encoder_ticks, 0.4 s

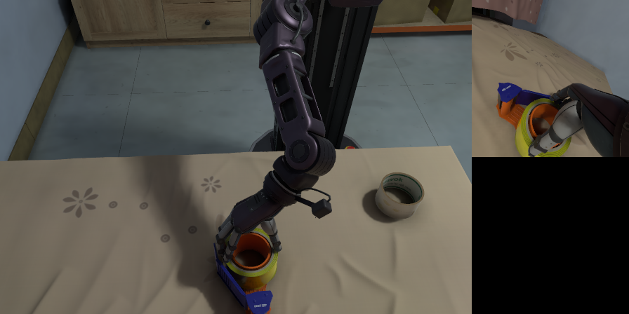R joints 83 15 -118 28 -111 64 -66, 696 -292 64, 26 0 -96, 17 -98 4, 80, tips 13 -7 104, 18 86 105, 4 86 105, -10 86 102, -23 85 87. Torso joints 632. Camera 1039 -330 696, -66 2 -75, 4 100 -1
2994,2221,705,2369,781,2776,1294,80,13,-7,104,18,86,105,4,86,105,-10,86,102,-23,85,87,632

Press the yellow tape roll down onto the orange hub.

2965,2197,713,2304,791,2754,1265,80,12,-7,104,17,86,106,2,85,106,-11,86,102,-23,85,88,632
